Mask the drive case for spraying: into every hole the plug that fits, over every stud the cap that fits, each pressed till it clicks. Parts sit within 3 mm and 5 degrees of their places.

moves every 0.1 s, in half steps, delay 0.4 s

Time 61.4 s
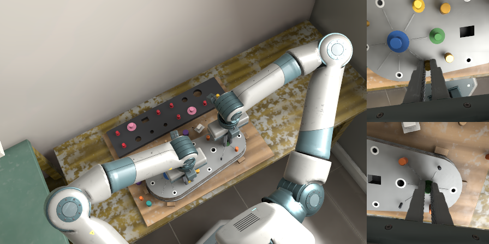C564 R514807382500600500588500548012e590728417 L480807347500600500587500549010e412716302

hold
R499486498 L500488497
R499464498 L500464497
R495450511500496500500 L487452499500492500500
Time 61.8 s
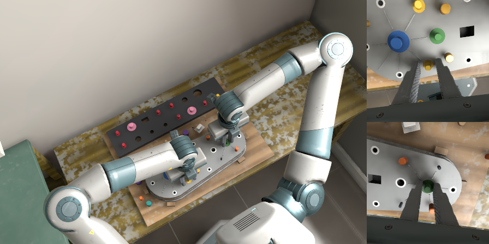C564 R515807381500600500588500548022e590728417 L480807347500600500587500549032e412716302

R487450531500492500500e502498496 L463454499500478500500
R477464555500490500500e499512506 L437470500500464500500
R468478576502488499500 L416482502500454500500
R463490587502488499500 L405488503500450500500e462496441
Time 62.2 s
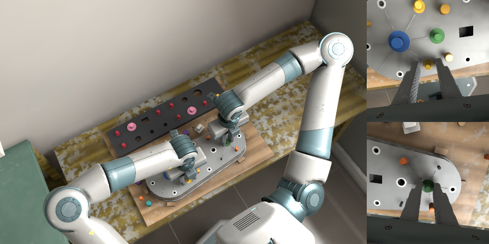C564 R514804382500600500588500548022e591726416 L480804347500600500587500549032e412714300

R460496593502486499500 L400492504500448500500
R461500595500486500500 L397494503500448500500
R460504596500486500500e474520516 L397496503501448502500
R461510595503486500500e471522518 L397500503501448502500
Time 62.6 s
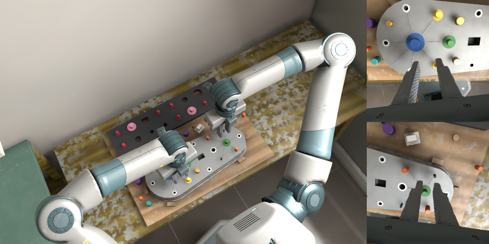C564 R511798391500600500585500553022e591727417 L470799348500600500576500565032e406713292

R460514593503486500500e467518516 L399506502500448503500
R464520588503488500500e466500507 L406516502498450501500
R466524580503488500500e465496505 L418528501500452500500
R473526563503488500500 L440534501501458502500
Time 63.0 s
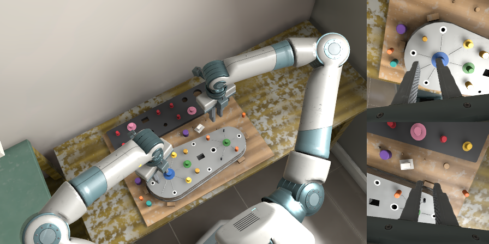C564 R504798407500600499580500560022e587731419 L453798349501600500554500584032e400714282

R481524543503488500500 L463534499501468502500
R492520523 L482526498501478502500
hold
hold
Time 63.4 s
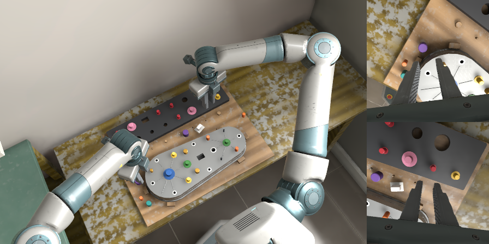C564 R498802421500600499576500565022e582731421 L438801350501600500528500596032e396716277

R499500498
hold
hold
hold
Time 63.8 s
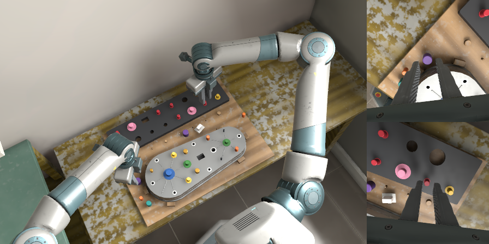C564 R496805426501600500573500569022e581732421 L434805350500600500515500599032e395717277

R499516496e494498499 L500522497
R498532494e492494499 L502546496
R498542494e490496500 L502560496
R498538497 L500552497
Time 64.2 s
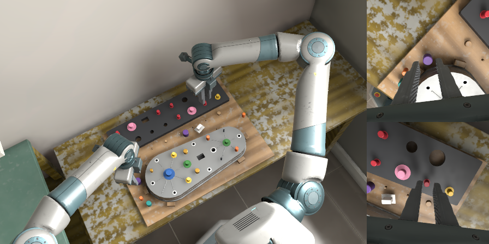C564 R496805426500600500573500569022e581732421 L434805350500600500515500599032e395717277

R500524497 L500534497
hold
hold
hold
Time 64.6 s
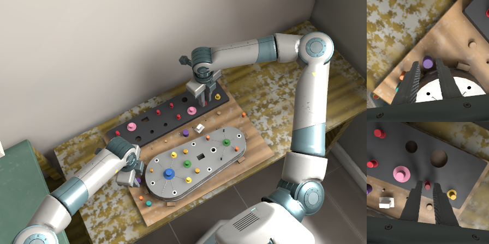C564 R496811425500600500573500569022e580731421 L435813349500600500515500599032e394720279

hold
R499498498500500500478 L500498497500500500468
hold
hold
hold
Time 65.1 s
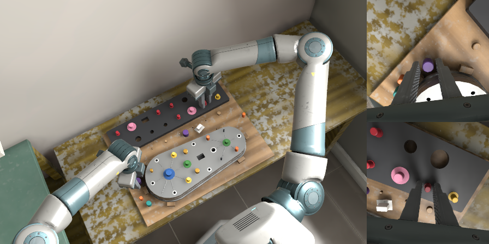C564 R496813425500600500573500569022e580732421 L435815349500600500515500599032e393721280

R500484497 L500486500
R500462497 L500464500e508482494
R508444490 L502436499500506500500e512472486
R519438475 L505414497500518500500e513468481
R535446456 L523412498500528500500e518470490
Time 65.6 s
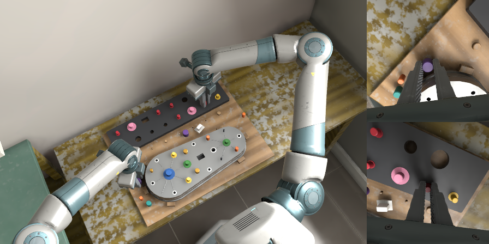C564 R496813425500600500573500569010e580732421 L435815349500600500515500599021e393721280

R547456438 L551422503500532500500
R559466427 L585446507500534500500
R564474421 L610468511500534500500
R565480418e557502484 L624488511500536500500e552480568
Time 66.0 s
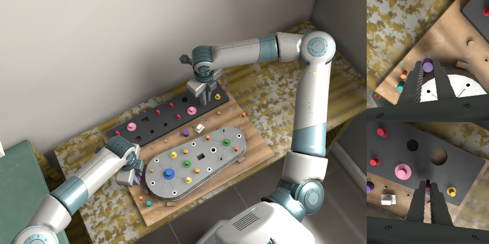C564 R497805423500600500573500569010e583728419 L435805349500600500521500598021e396716277

R565484415e554506487 L630496512500536500500e557482575
R565486415 L632500511499536498500e563484576
R565488415 L632498511500536497500
R563492419 L626500510500534497500
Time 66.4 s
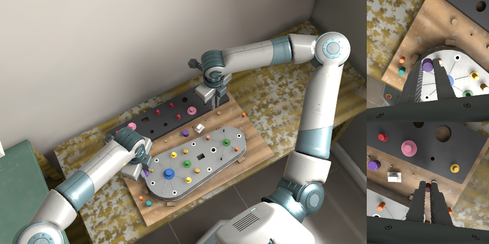C564 R507799412500600501573500569010e593726416 L449796351499600500539500592021e403712284

R558494426 L618498508502534499500
R547496438 L598500507500532500500
R536498453 L574498505500526500500
R523498470 L546500502499518498500
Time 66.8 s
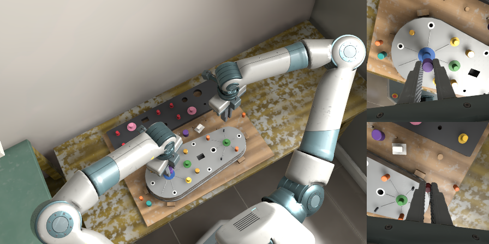C564 R517797399500600501573500569010e602727413 L470796353500600500557500582021e413709296

R512498482 L522498500
L509498499
L503498498502502499500
hold
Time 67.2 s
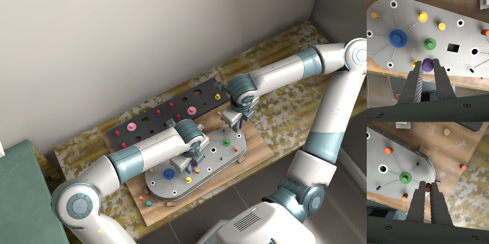C564 R525797389500600501573500569010e607727411 L486796355499600500570501571021e421709305

hold
R499516498e499516508 L500508497e503500505
R499532498 L500520497e505504507
R499540498 L500526497
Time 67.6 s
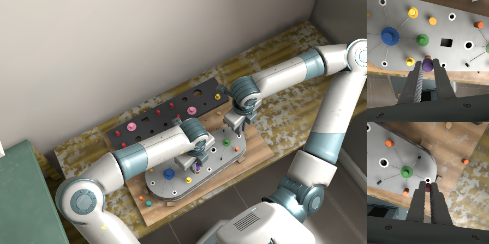C564 R526797388500600500573500569010e607727411 L488796355500600500573500569021e422710305

R500534497 L500528497
R500526497 L499524498
R500522497 L499522498
R499524498 L500524497
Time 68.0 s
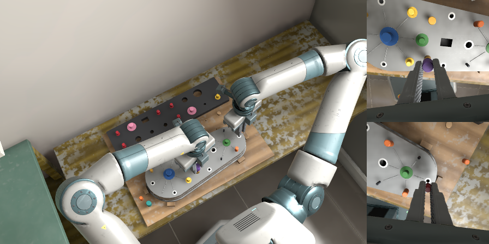C564 R526800388500600500573500569010e607730412 L488798355500600500573500569021e422710306

R499530498 L500528497
R500536497 L500532497
R500538497 L499534498
R500540497 L500530497
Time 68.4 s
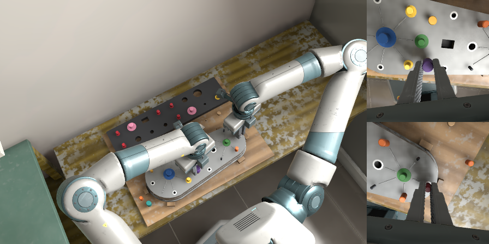C564 R526805388500600500573500569010e606731413 L488803355500600500573500569021e422711307

R500536497 L500528497
R502522499 L499514498
R502510499 L500502500
R502502499e500506503 L500494500
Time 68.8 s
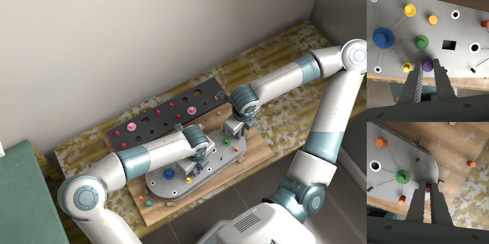C564 R526807388499600501573500569011e606732414 L488805355500600501573499569022e421713309

R500496497 L500490500
R500494497
L499490498
hold
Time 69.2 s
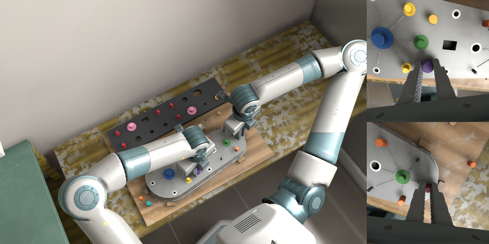C564 R526807388500600500573500569011e606732413 L488806355500600500573500569021e421714309

hold
R500494497500500500512 L499490498500500500511
hold
hold
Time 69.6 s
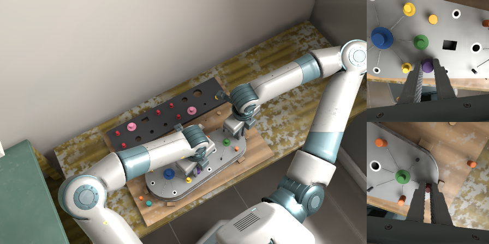C564 R526807388500600500573500569010e606732413 L488806355500600500573500569021e421713308

hold
R499488498 L500488497e505490497
R500464497 L500466497
R503452508 L496452515501498502500
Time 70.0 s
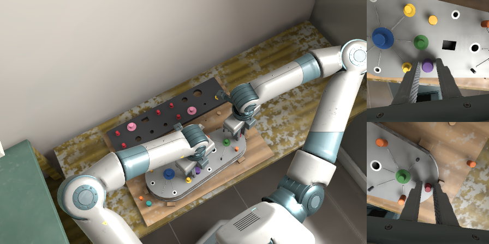C564 R526806388500600500573500569022e606732413 L488805355500600500573500569032e421713308

R508456529 L487458548501494502500
R512472552 L478472584500492500500
R518488571e533540502 L470488614500490500500e519532545
R522500580e532548504 L464500627500490500500e525540553
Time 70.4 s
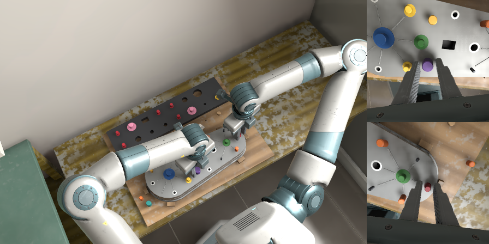C564 R526804388500600500573500569022e607730412 L488802355500600500573500569032e422711307

R523506582e531548505 L464508630501490502500e532546560
R520514578 L465518624503490500500e533550562
R519520570 L468524615503490500500e534552559
R513524554 L474530592503490500500
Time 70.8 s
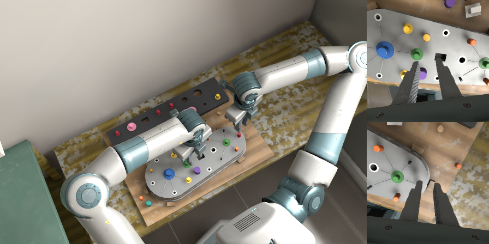C564 R528799397500600500573500569022e612735412 L484798369500600499569500572032e425714312

R510524535 L483532563503492500500
R505518518 L490526534
L496516515
hold
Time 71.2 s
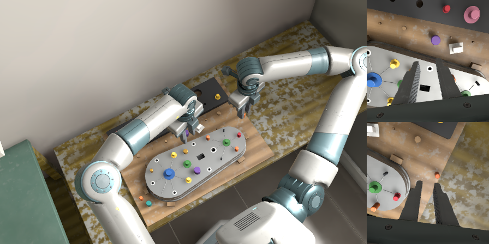C564 R532802409500600499573501569022e616742413 L479801389500600499565500576032e430723322

hold
hold
R499522496 L499522496
R499546496 L499546496
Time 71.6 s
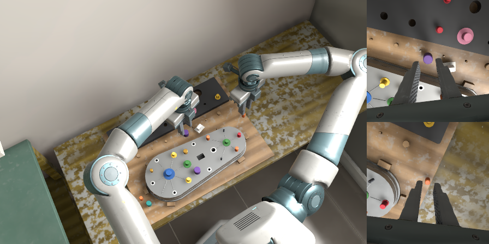C564 R532805413500600500573500569022e617743413 L477805396500600500563500578032e431726325

R501558494 L499558496
R499552496 L499552498
R499532496 L500534497
hold
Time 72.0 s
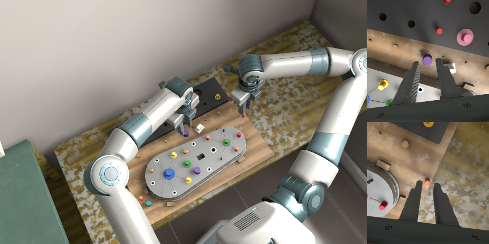C564 R532808413500600500573500569022e617744413 L477808395500600500563500577032e431727325

R500504497
hold
hold
hold
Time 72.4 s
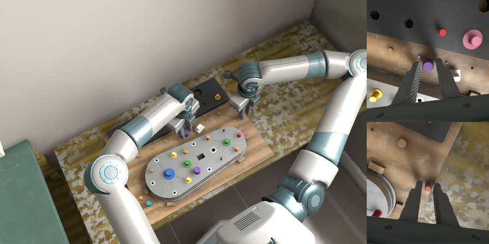C564 R532815413500600500573500569022e617746414 L477815395500600500563500578032e430731326

R500498497500500500478 L499498498500500500468
hold
hold
hold
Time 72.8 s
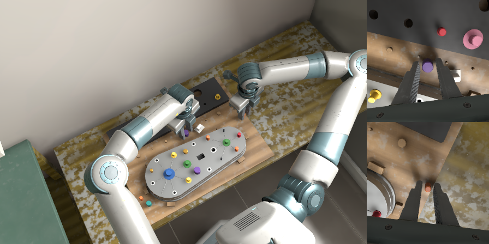C564 R532815413500600500573500569022e617746414 L477815395500600500563500578032e430731326

R499484498 L500486497
R499462498 L500462497
R492438491e491478497 L500438490e508468487
R478420476e477460499 L501424477500504500500e504458478
R459420455 L500424454500510500500
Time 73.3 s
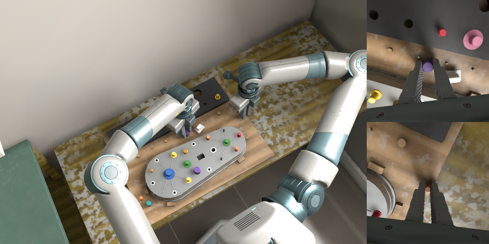C564 R533815413500600500573500569011e617746414 L477815396500600500563500578021e430731326

R436428433 L501430428500512500500
R421446418 L502444411500514500500
R417462416e407418504 L501460404500512500500
R430478427e416438502 L504476414497512500500
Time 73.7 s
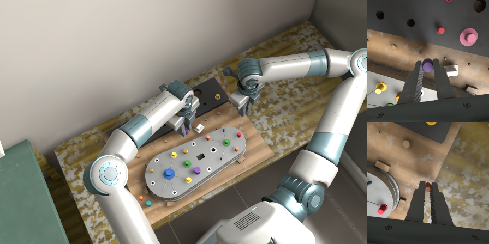C564 R531806411500600500573500569011e614740413 L477806394500600500564500577021e430724323

R446490443e436460503 L503486434497510500500
R467496462 L504494456
R482498478 L500496476500504500500
hold
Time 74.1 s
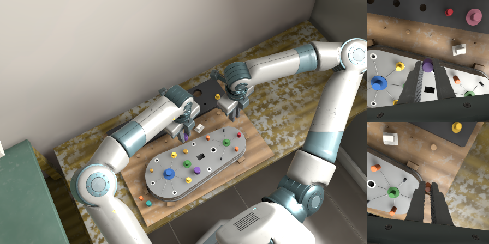C564 R518797399501600501573499569011e600726413 L477797380500600501570499572021e423717313

hold
R499498498 L500498497
hold
L500500497
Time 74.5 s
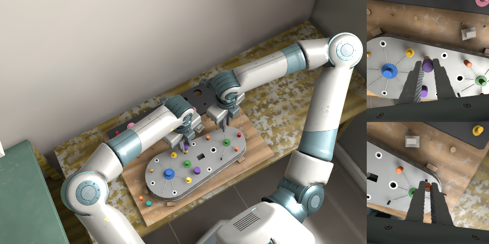C564 R513797393500600500573500569011e595723413 L478797373500600500572500569021e421716311

R500508497 L500510497
R500518497 L500520497
R500526497 L499526498
R500526497 L499526498
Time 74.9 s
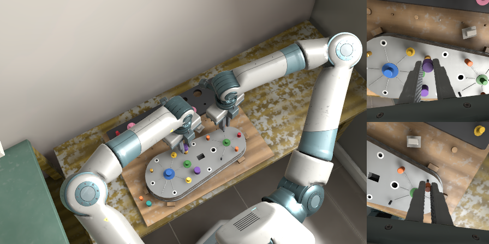C564 R513797393500600500573500569011e594723413 L478797373500600500572500569021e421716311

R500522497 L499522498
R500520497 L500522497e500508507
R500524497 L500524497
R499528498 L500530497
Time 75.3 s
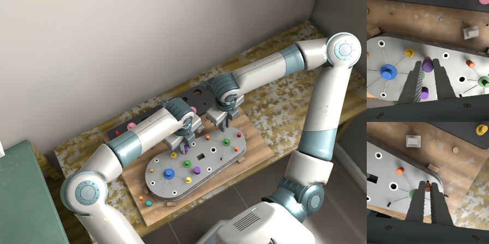C564 R513800393500600500573500569011e594724414 L478800373500600500572500569021e421717312

R499534498 L500534497
R499532498e494520512 L500532497
R499528498 L500530497
hold
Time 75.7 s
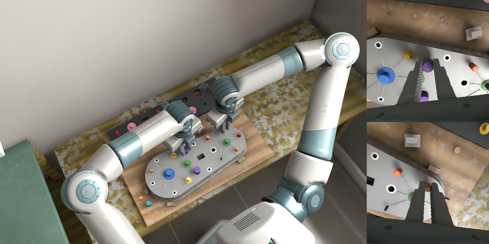C564 R513805393500600500573500569011e593725415 L478805373500600500572500569021e421719313

R502514499 L499518498
R500500497 L500504497
R500494497 L500498497
R500490497 L500494497
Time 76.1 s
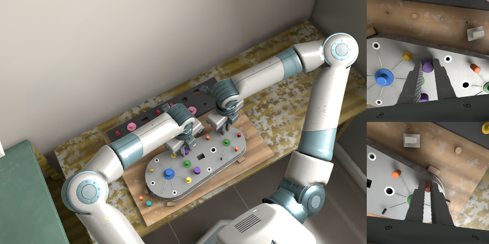C564 R513807393500600501573500569012e593726416 L478806373500600501572499569022e420720313

L499492498
hold
hold
R500490497
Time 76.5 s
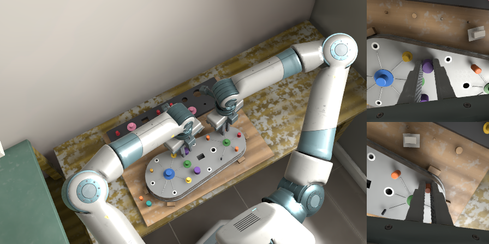C564 R513807393500600500573500569011e593726415 L478806373500600500572500569021e420720313

hold
hold
hold
R500492497500500500511 L500494497500500500510
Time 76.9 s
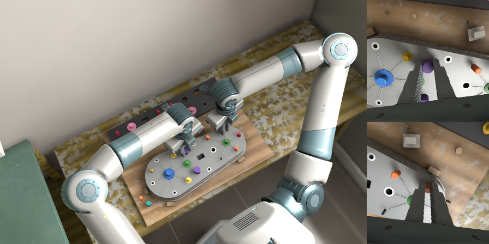C564 R512806393500600500573500569011e593726415 L478806373500600500572500569021e420720313

L500494497500500500507
R500494497
hold
R500488500 L499488498
R500464497 L499466498
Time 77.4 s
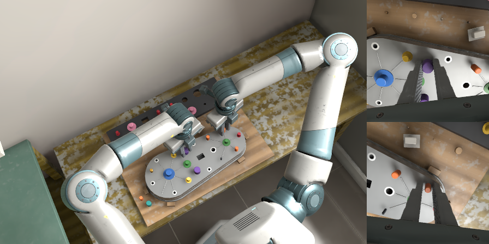C564 R513805393500600500573500569022e593726415 L478806373500600501572499569030e420720313

R500450510 L492446513e511482495
R497450534 L476440536e514488502
R495464562 L458450566e515504519
R492478586e504520509 L443468593e517526535
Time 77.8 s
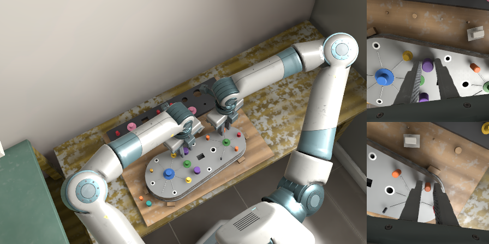C564 R513804393500600500573500569022e594725415 L478804373500600500572500569028e420719312

R489492600e500526514 L433486607e522542548
R490500605e496526515 L429498615e529552555
R490508605e491524516 L426508617e536558563
R490514605e487524516 L426518617501500502500
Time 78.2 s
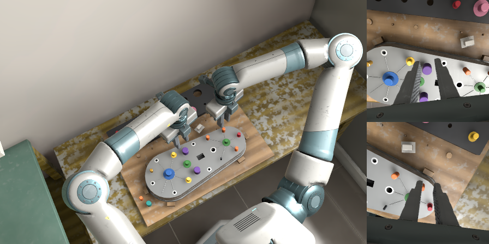C564 R512797401500600499573501569022e596725414 L472795382500600500572500569028e422718314

R490522597e484524516 L430528610
R490528587e481522515 L438538597
R492532566e483520514 L452542575
R495530542e488518511 L467540550
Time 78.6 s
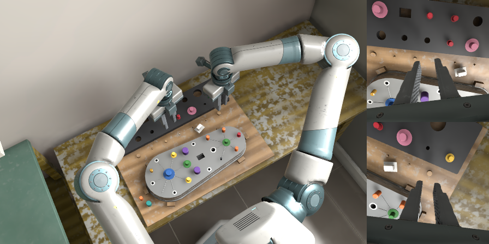C564 R510798418500600499573501569022e595729417 L461796402501600499572500569028e428727323

R498524521 L482532527
hold
L497506502
hold
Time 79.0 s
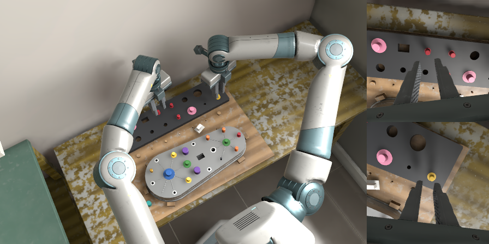C564 R509803431500600499573501569022e593732419 L452803416501600499572500569028e435738332

hold
R499516498 L499516496500500500494
R499534498 L499534496
R500544497 L499544496
R500540497 L499540496
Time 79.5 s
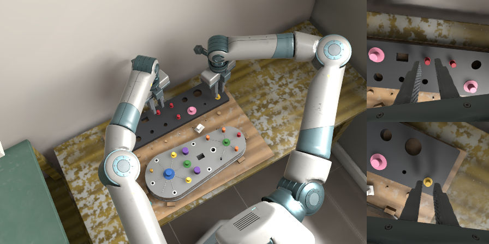C564 R509805432500600500573500569022e593733419 L451805417500600500573500569028e436740333

R500524497 L501526494
L502510496
hold
hold
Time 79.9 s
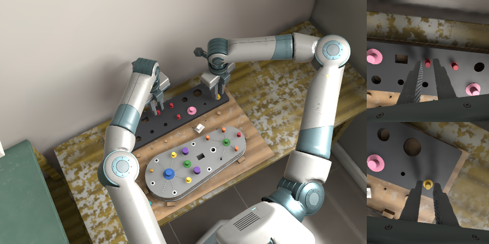C564 R509811432500600500573500569022e592735420 L451810417500600499572500569022e434743334

R500498497502500499478 L500498497500500500478
hold
hold
hold
